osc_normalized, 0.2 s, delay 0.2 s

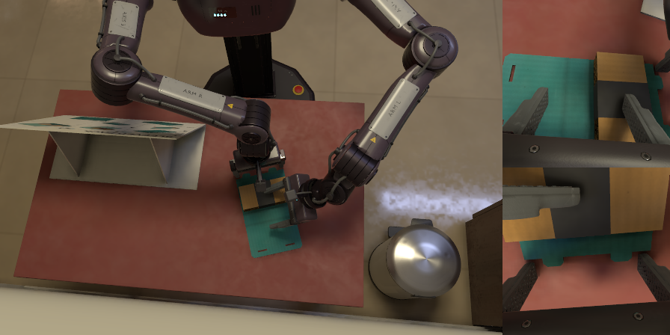R 448 29 12, -3 0 -100, 18 -98 0, 110. L 566 61 42, 4 -71 -71, -99 -12 6, 81. Base. Camera 815 75 1114, -32 -6 -95, 3 100 -7

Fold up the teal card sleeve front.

[0.000, -0.004, -0.001, -0.006, -0.001, -0.002, -0.58, 0.000, 0.000, 0.000, 0.000, 0.000, 0.000, -0.47, 0.000, 0.000, 0.000]
